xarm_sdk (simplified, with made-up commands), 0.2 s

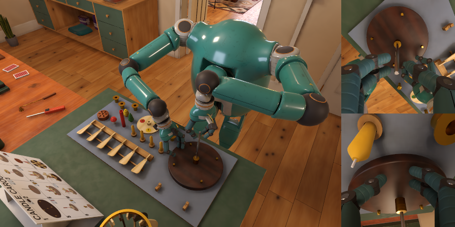R 439 -2 49, -8 36 -93, -100 0 8, 35, tips 0 -27 146, 12 25 147, -12 25 147. L 442 97 221, 0 0 -100, 78 -63 0, 21, tips 0 19 145, 12 -19 146, -12 -19 146. Base. Camera 946 321 850, -59 -41 -69, -58 81 0
right.set_servo_cartesian([438.7, -2.1, 48.8, 174.8, 21.0, -91.6])
right.set_gripper_position(234)
right.move_thumb(0.0, -26.8, 145.6)
right.move_index(11.5, 25.2, 146.8)
right.move_middle(-11.5, 25.0, 146.8)
left.set_servo_cartesian([441.9, 97.2, 221.5, -179.9, -0.2, 50.8])
left.set_gripper_position(144)
left.move_thumb(0.0, 19.3, 144.6)
left.move_index(11.5, -19.4, 145.7)
left.move_middle(-11.5, -18.7, 146.1)
base.move(0.0, 0.0, 0.0)

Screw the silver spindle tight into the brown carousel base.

right.set_servo_cartesian([438.3, -3.5, 45.4, 174.2, 20.7, -92.0])
right.set_gripper_position(250)
right.move_thumb(0.0, -29.1, 145.7)
right.move_index(11.5, 25.3, 146.9)
right.move_middle(-11.5, 25.3, 146.9)
left.set_servo_cartesian([440.6, 99.5, 221.3, -179.9, -0.2, 77.6])
left.set_gripper_position(85)
left.move_thumb(0.0, 12.1, 142.2)
left.move_index(11.5, -13.5, 144.3)
left.move_middle(-11.5, -12.4, 144.2)
base.move(0.0, -0.2, 0.0)
